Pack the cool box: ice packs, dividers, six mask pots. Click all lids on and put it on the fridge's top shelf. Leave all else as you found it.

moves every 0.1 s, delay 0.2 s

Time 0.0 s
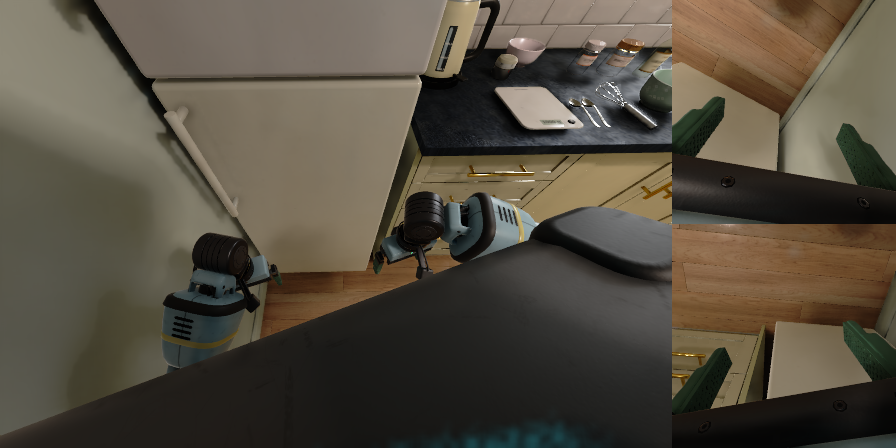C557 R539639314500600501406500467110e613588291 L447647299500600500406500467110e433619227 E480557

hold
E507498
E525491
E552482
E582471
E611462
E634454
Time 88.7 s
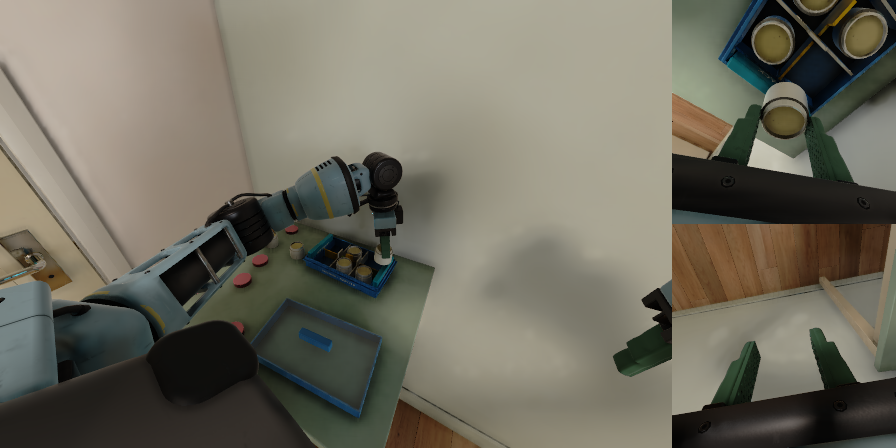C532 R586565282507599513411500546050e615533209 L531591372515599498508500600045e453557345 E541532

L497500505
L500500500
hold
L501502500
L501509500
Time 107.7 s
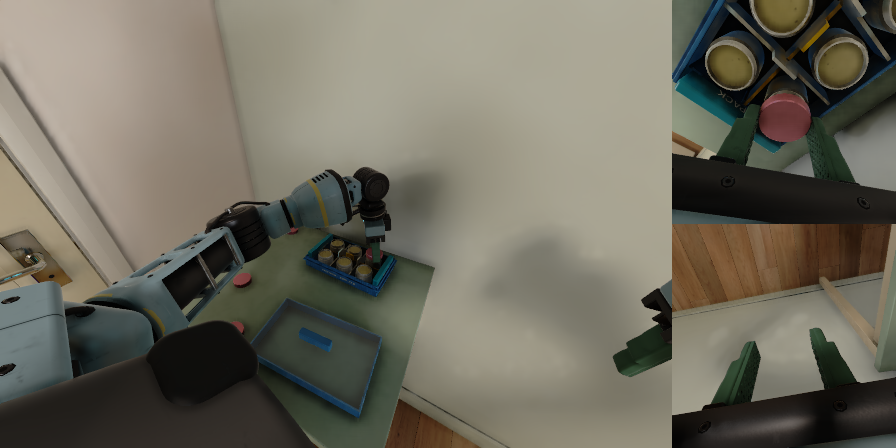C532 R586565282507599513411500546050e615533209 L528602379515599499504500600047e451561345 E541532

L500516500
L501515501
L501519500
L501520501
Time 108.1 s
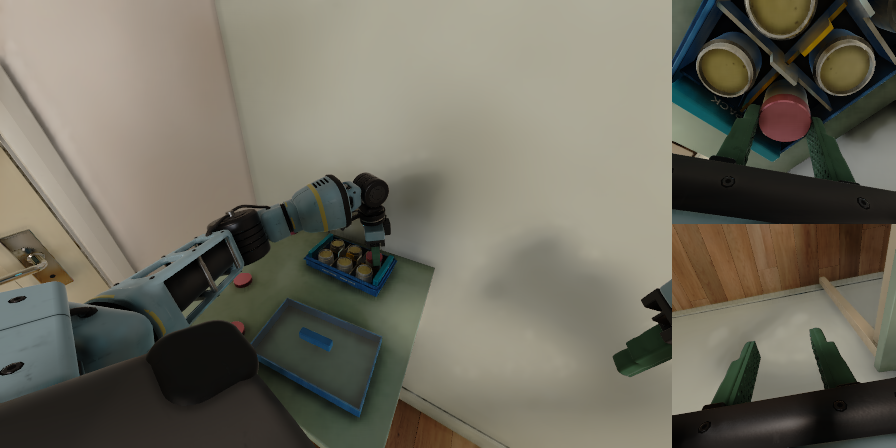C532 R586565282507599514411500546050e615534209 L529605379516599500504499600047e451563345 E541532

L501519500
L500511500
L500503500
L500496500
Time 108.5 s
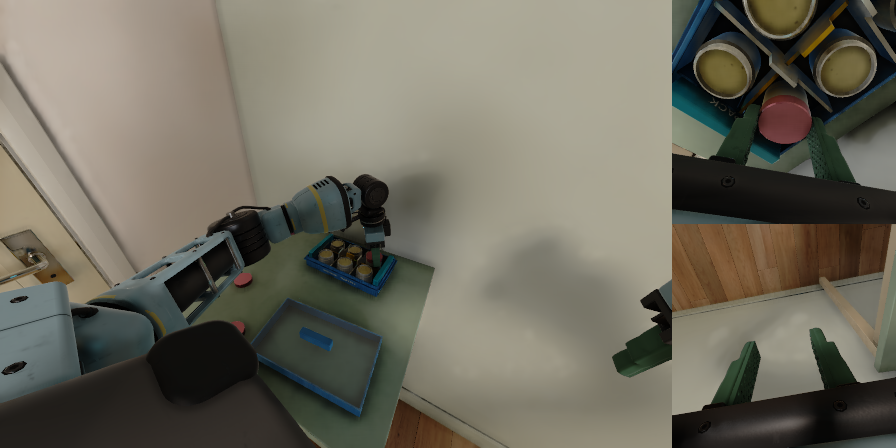C532 R586565282507599513411500546050e616534209 L529606380516599501504499600047e452563345 E541532

L500490500
L500489500
hold
hold
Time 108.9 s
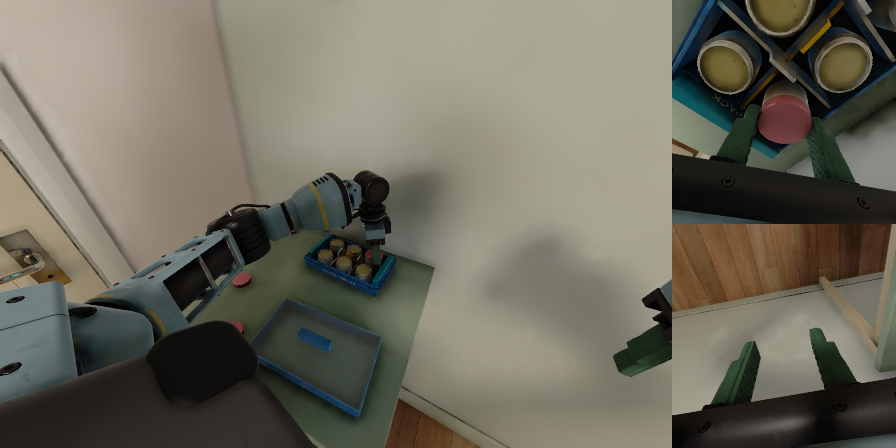C532 R586565282507599513411500546050e615533209 L528603379515599500504499600047e451562344 E541532

hold
L499506501
L499511501
L499509500
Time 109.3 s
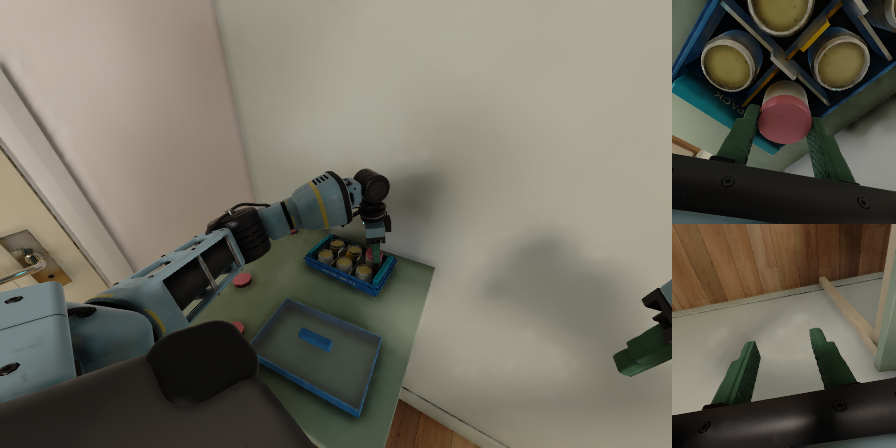C532 R586565282507599513411500546050e615533209 L528603379515599500504499600046e451562344 E541532

L500503500499500500510
L500502500499500500507
hold
hold
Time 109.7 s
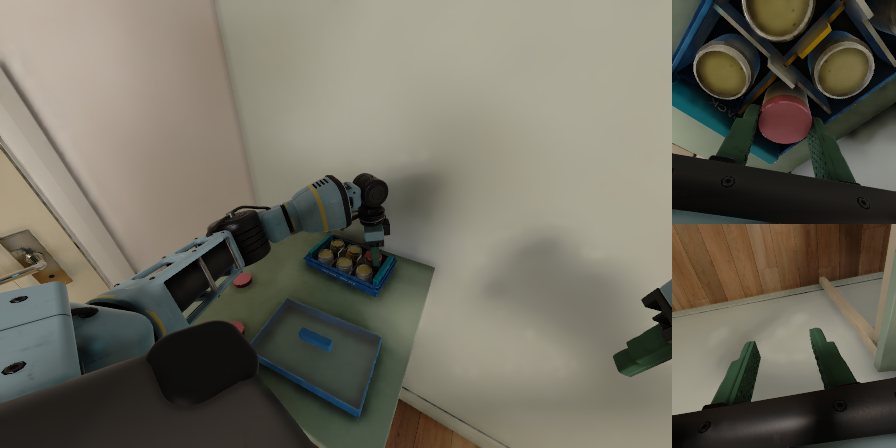C532 R586565282507599513411500546050e615533209 L528606379515599499504500600055e451563344 E541532

L501501500
L501496500
L499490499
L493483496500501500500
L484481490500502499500e479492503
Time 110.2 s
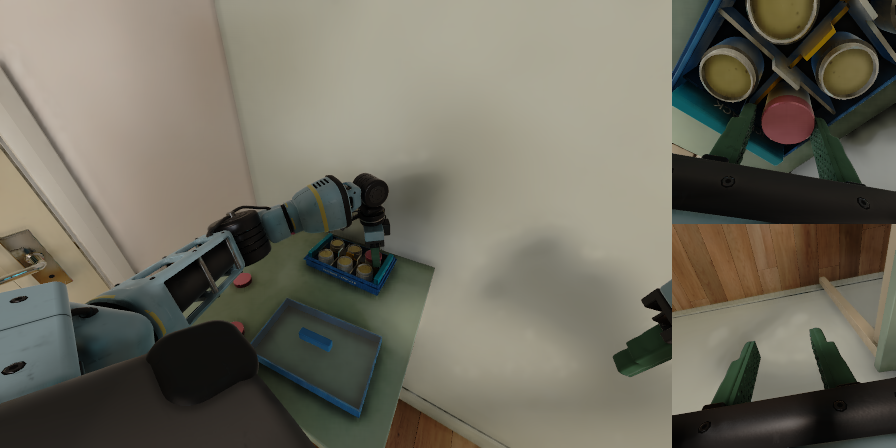C532 R586565282507599513411500546050e615534209 L528605379515599499504500600054e452563344 E541532

L471487482500504498500
L460496475500507498506
L455500472499508498500
L454500471499507498500
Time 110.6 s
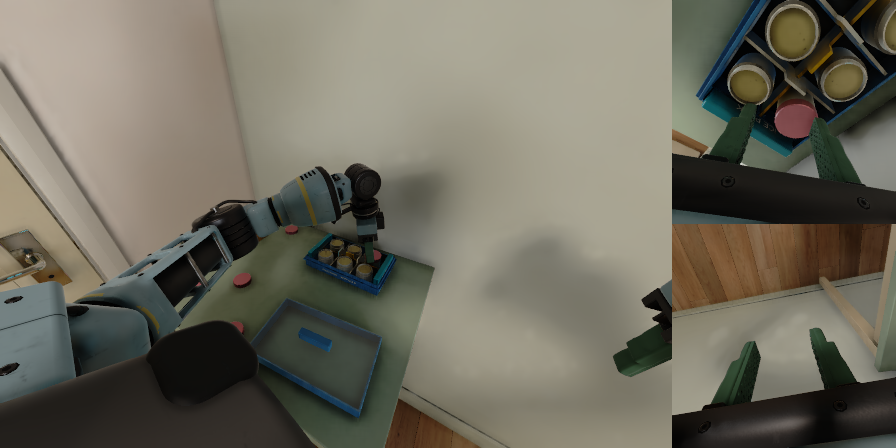C532 R586565282507599513411500546050e615533209 L521598375517599499507500600054e442561345 E541532

L454500471499507498500
L454500471499508498500
L455500471499508498500
L455500471498508498500
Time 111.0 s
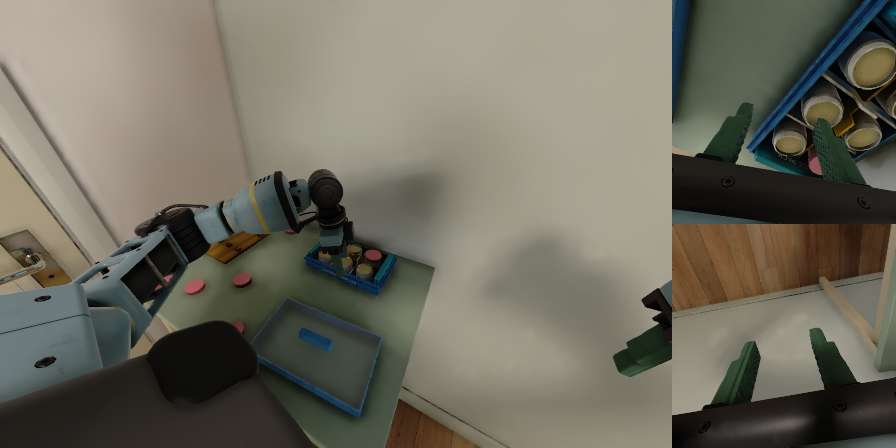C532 R586565282507599513411500546050e615534209 L501599362520598497518499598060e418561341 E541532

L455500471498508498500
L454499471499507498500
L454499471499507498500
L455500471498508498500
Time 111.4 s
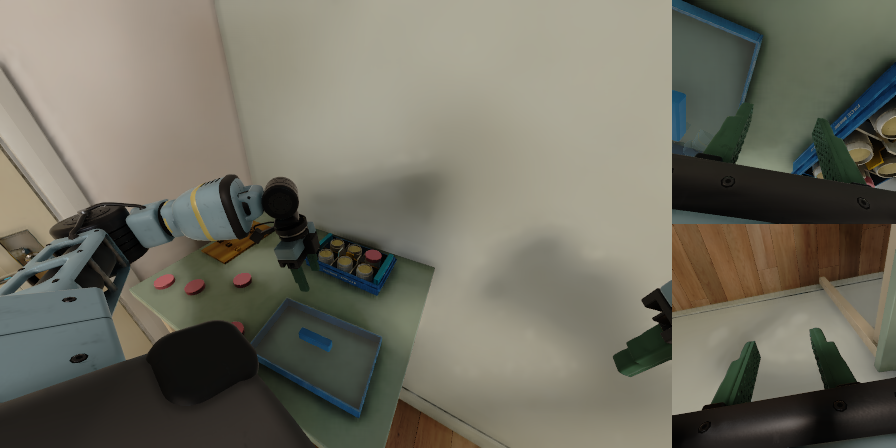C532 R586565282507599513411500546050e615534209 L481599350522597493530500596060e395554331 E541532

L455500472498508498500e465465456
L455500472499507498500e468468451
L455502472499507498500
L458507473498507499500
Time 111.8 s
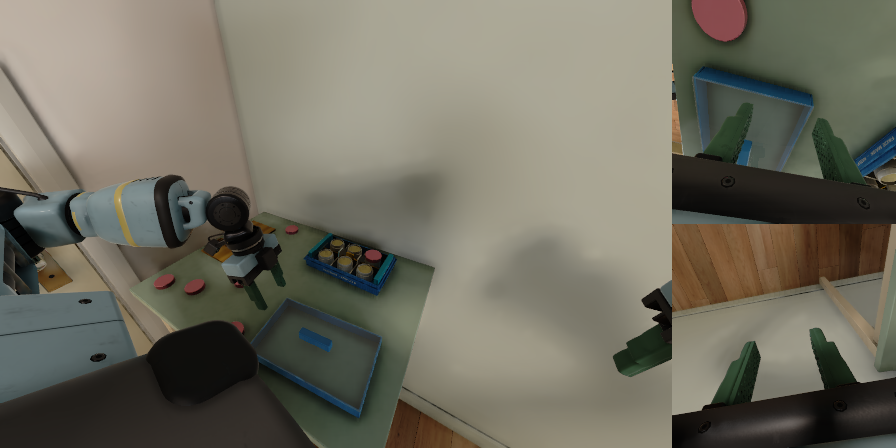C532 R586565282507599513411500546050e615534209 L461599337525596489540500592060e377538313 E541532

L471517482498505499500
L486525491
L495518497
L498506500500501501500
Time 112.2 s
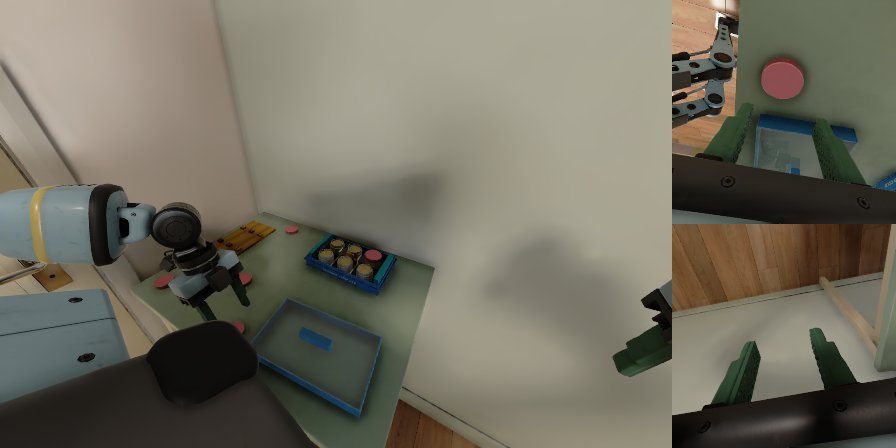C532 R586565282507599513411500546050e615534209 L445603327526595485548500588060e368527295 E541532

hold
hold
L501508500
L502517500
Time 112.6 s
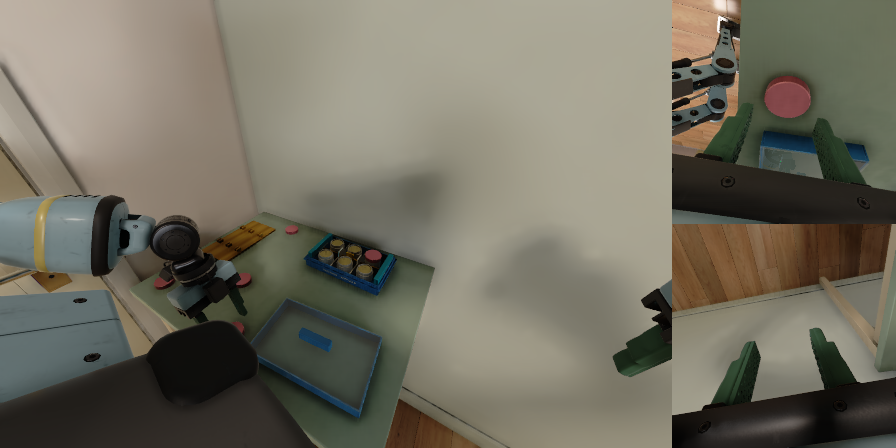C532 R586565282507599513411500546050e615534209 L443607326526595485549501587060e369527295 E541532

L502519501
L500516501501500500500
L500509500
hold
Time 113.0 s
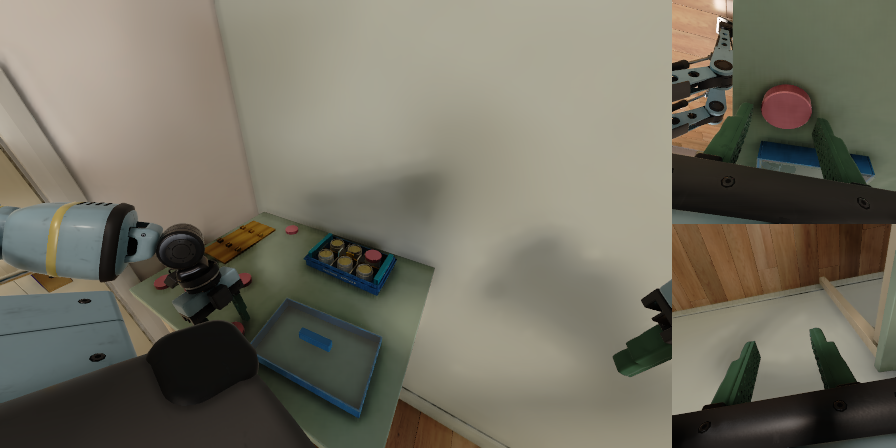C532 R586565282507599513411500546050e615534209 L444613326525595485549501587060e370528298 E541532

hold
L500501500499500500460
L500501500500500500460
L500501499500500500460
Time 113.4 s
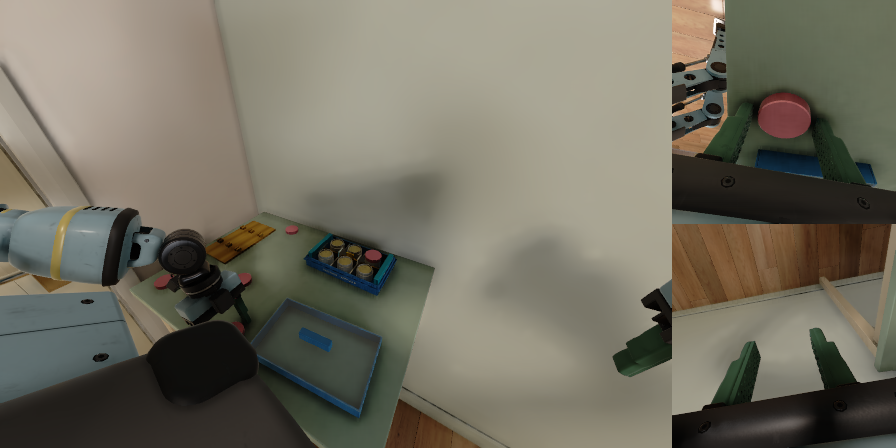C532 R586565282507599513411500546050e615534209 L444615326526596486549500587059e370528298 E541532

L500501498500500500490
L500499499499500500490
L500486499499500500490e496500493
L501471501500499500500e495498488
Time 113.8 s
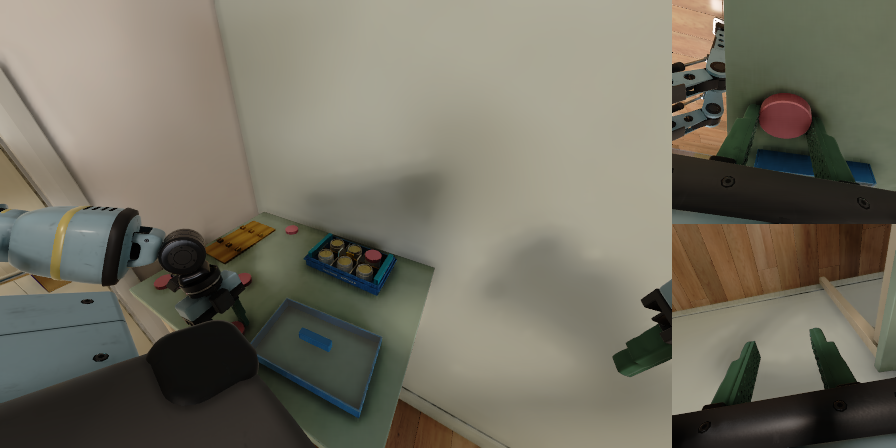C532 R586565282507599513411500546050e615534209 L444615326526596486549500587046e370528298 E541532

L509463505500498500500
L520463510500497500500
L534477517500494500500
L544493523500492500500
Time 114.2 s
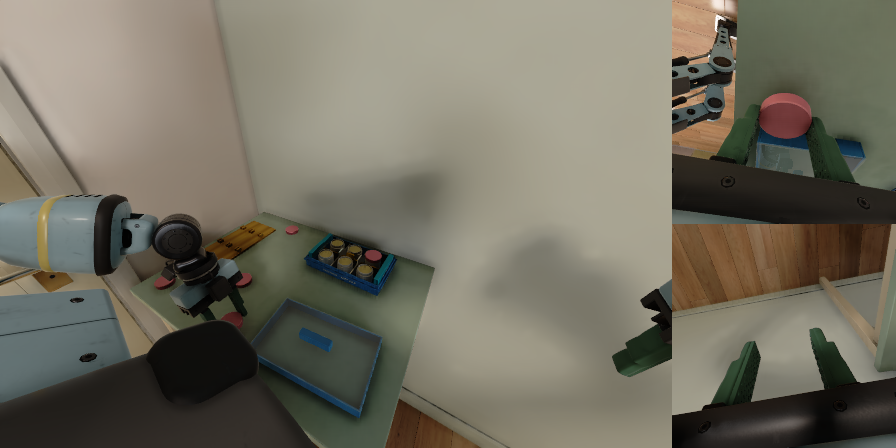C532 R586565282507599513411500546050e615534209 L445605327526596486548500588046e369528296 E541532

L549501525500491499500
L549502525500491499500
L549501525500491500500
L548501525501491500500
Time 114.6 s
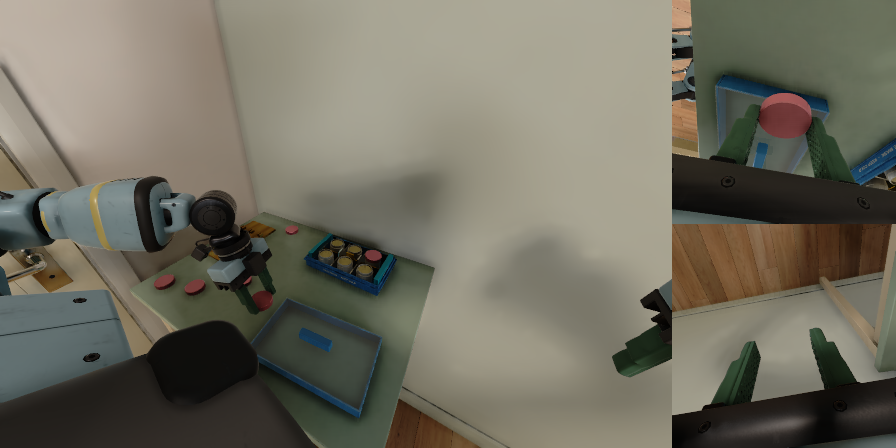C532 R586565282507599513411500546050e615534209 L463599336527596488538500592046e377537312 E541532

L548501525501491499500
L548501524500491499500e545526530
L549501524500491500500
L548500525501491500500
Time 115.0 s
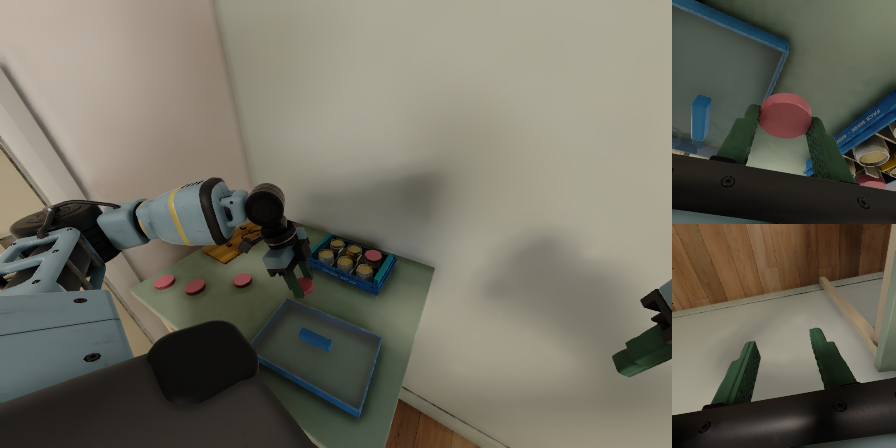C532 R586565282507599513411500546050e615534209 L484599347529595492526500597046e394553330 E541532

L548500525501491500500
L547501524501492500500
L541502521501493500500
L533501518501494499500
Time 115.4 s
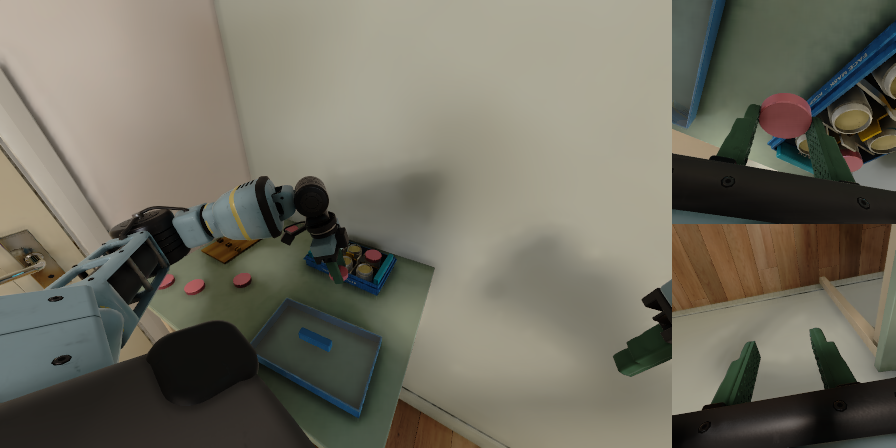C532 R586565282507599513411500546050e615533209 L505598357529596496512501599046e415561340 E541532

L519500511500496499500
hold
hold
hold
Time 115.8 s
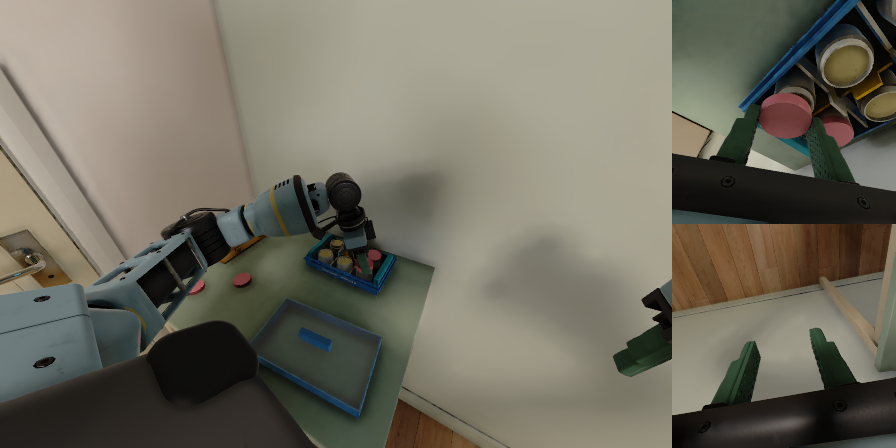C532 R586565282507599513411500546050e615533209 L520599364530595499503500600046e431564343 E541532

hold
hold
L502506503501500501500
L504512507
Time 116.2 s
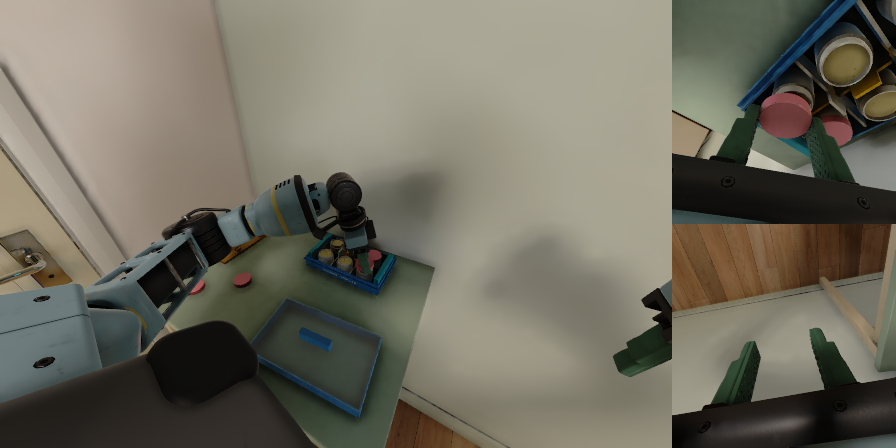C532 R586565282507599513411500546050e615533209 L520599365530595499503500600046e431564343 E541532

L503513505e502501500
L501512502
L500512500
L501516500
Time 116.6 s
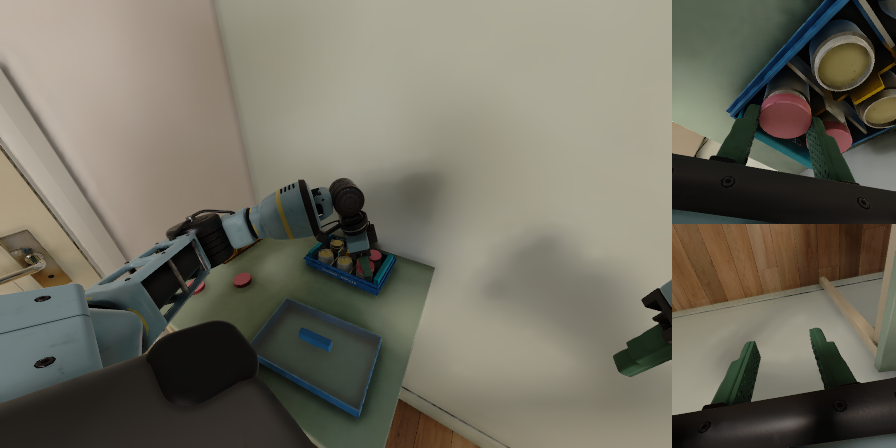C532 R586565282507599513411500546050e615533209 L521603366529596499503500600046e432565343 E541532

L502515501
L502520500
L502520500
L502519500
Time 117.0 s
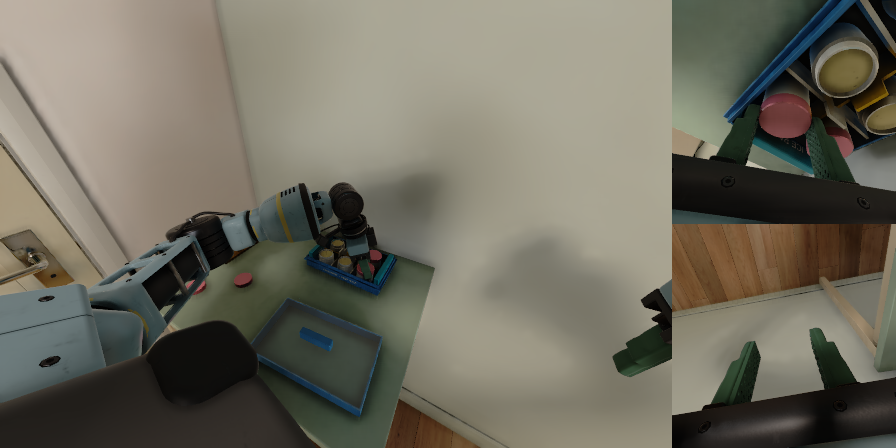C532 R587565282507599514411500546050e616534209 L521605367530595500503499600046e432566344 E541532

L501513500
L500506500
L500499500
L500493500
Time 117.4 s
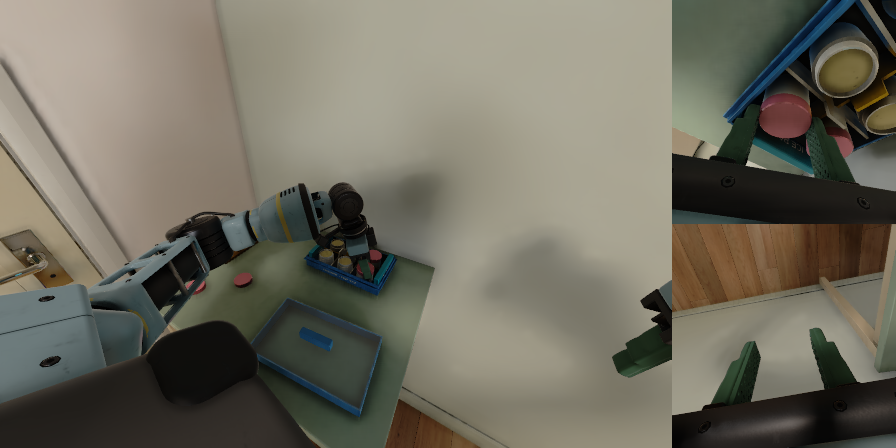C532 R586565282507599513411500546050e615534209 L521605367530595500503499600046e432566344 E541532

L500492500
hold
hold
hold
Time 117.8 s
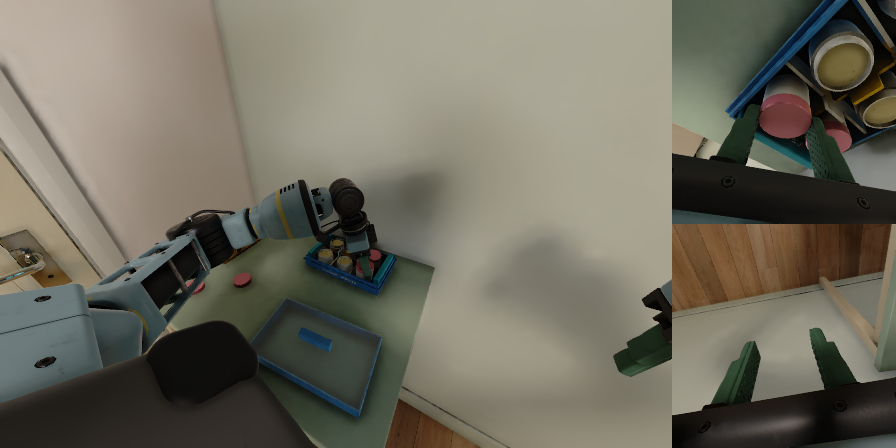C532 R586565282507599513411500546050e615533209 L521603366529596500503499600046e432565344 E541532

L500505500500500499500
L500509500
L499507500
L500503500500500500510
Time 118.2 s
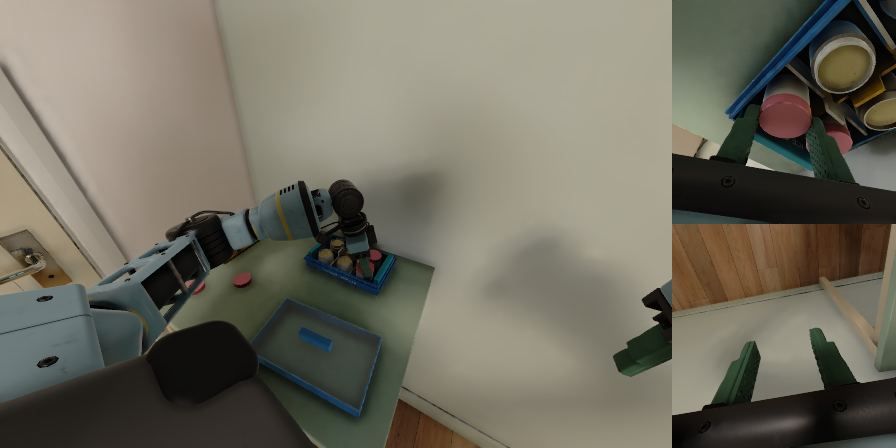C532 R586565282507599513411500546050e615533209 L521604366530595500503500600046e432565343 E541532

L500503500500500500507
hold
hold
L500501500
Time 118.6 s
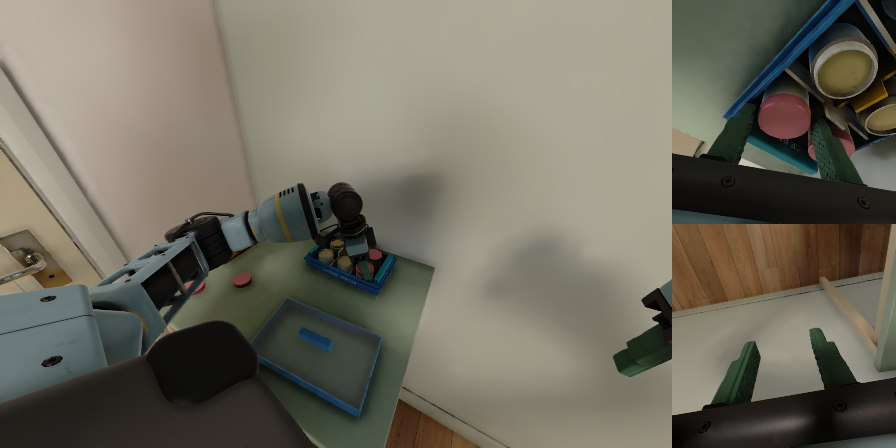C532 R586565282507599513411500546050e615533209 L521605367531595500503499600054e431566343 E541532

L500496500
L499491500
L492485500500498501500
L482483500500495501500
L467488500500491502500
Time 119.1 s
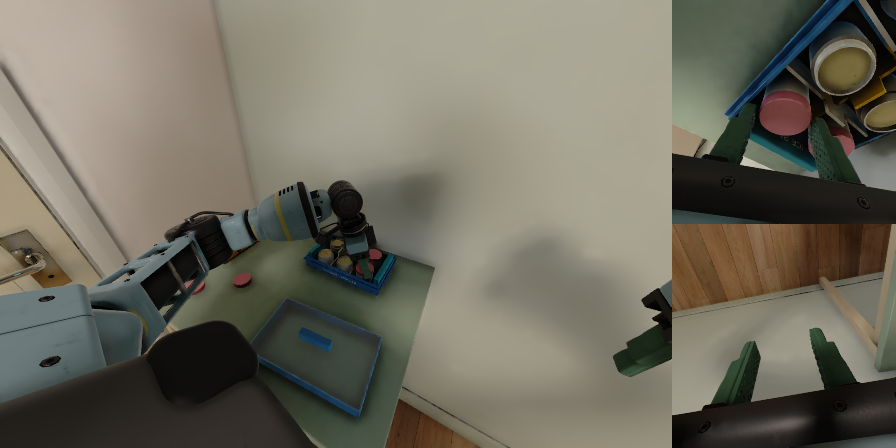C532 R586565282507599513411500546050e615533209 L521603366530595499503500600053e431565343 E541532

L454496500499487502506
L448500500499486502500
L448501500499486503500
L449500500499485503500
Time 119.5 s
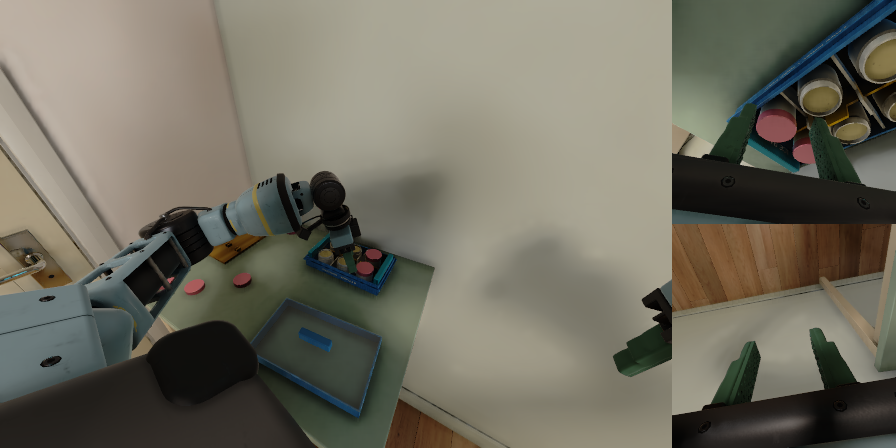C532 R586565282507599513411500546050e615533209 L507598367528596503490500599056e419562341 E541532

L449500499499486503500
L448500499499486503500
L448500499499486503500
L448500500499486503500
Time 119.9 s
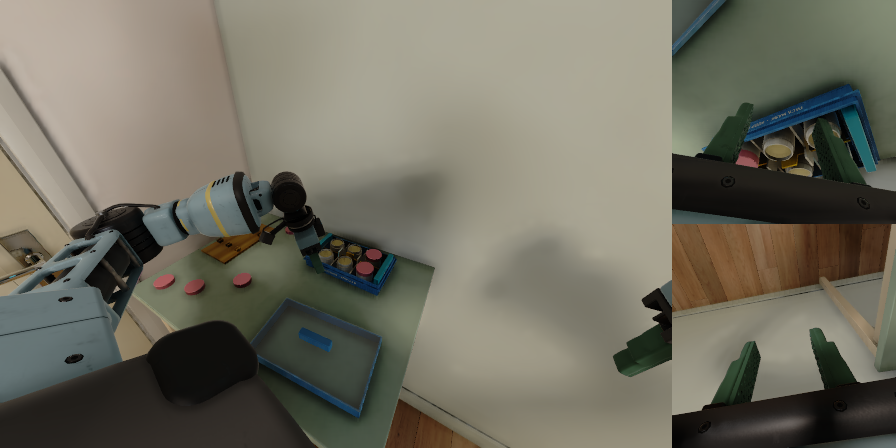C532 R586565282507599513411500546050e615533209 L484599366523597508468500595059e400556334 E541532

L448500499498486503500
L448500499498486502500
L449500499498486502500e474478470
L450503499498486502500e480479472
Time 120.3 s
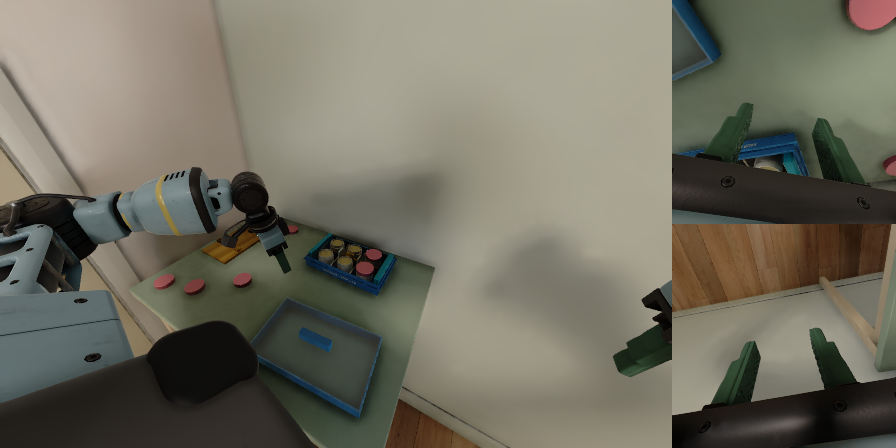C532 R586565282507599513411500546050e615534209 L461599366517598510448500586059e384545322 E541532

L454508500498487502500e484481475
L468518500499491502500e491490485
L485524500500496501500
L496518500
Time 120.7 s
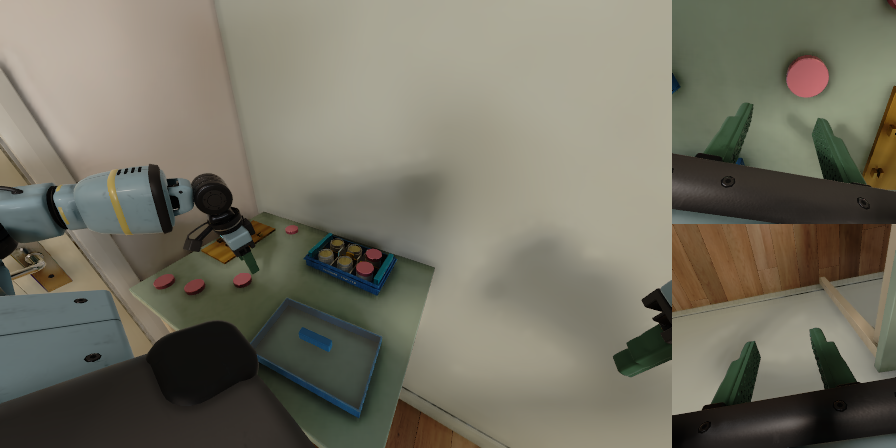C532 R586565282507599513411500546050e615534209 L439601366512599510432501573059e375535310 E541532

hold
hold
hold
L498508500
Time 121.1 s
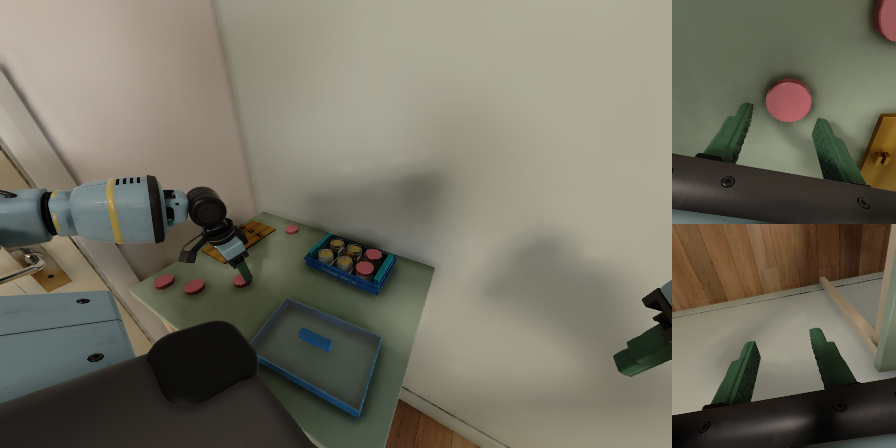C532 R586565282507599513411500546050e615533209 L435607366511599511429500570059e374535309 E541532

L497517500
L498519501499499500500
L499515501
L499509500
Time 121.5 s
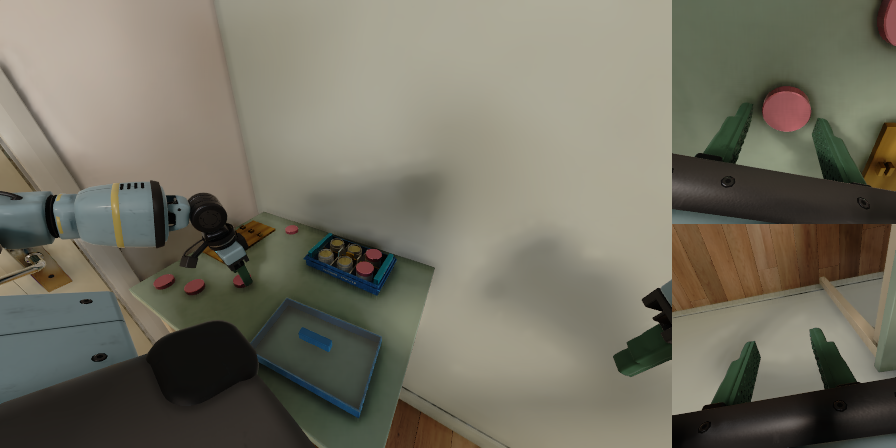C532 R586565282507599513411500546050e615533209 L435612366511599511429500570059e375535309 E541532

hold
hold
L500501500500500500460
L500501500500500500460
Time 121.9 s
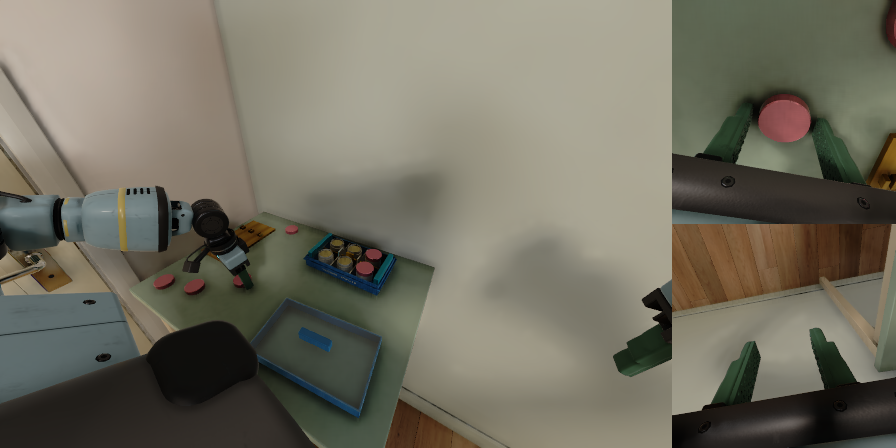C532 R586565282507599513411500546050e615533209 L434615366511599510428500570059e375536310 E541532

L500501500500500500460
L500501500500500500490
L500499500500501500490
L500487500500500500490
